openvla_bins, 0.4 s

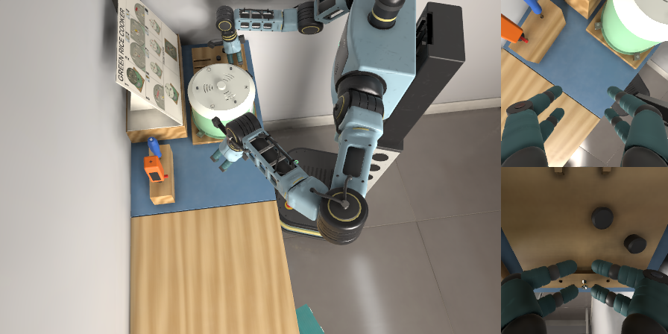R -58 -440 1513, 15 41 90, -13 -90 43, 16, tips 19 -16 109, 19 16 110, -19 16 109, -19 -16 109. L -59 -34 1080, -20 25 95, 72 -62 31, 62, tips 19 39 131, 19 -39 131, -19 -39 131, -19 39 131. Base. Camera 1971, 2 -43 -90

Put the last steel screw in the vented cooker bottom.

138 119 112 127 117 133 36 128 128 128 128 128 128 128 128 128 128 128 128 128 128 128 128 128 128 141 128 128 128 128 128 128 128 128 128 128 128 128 128 128 128
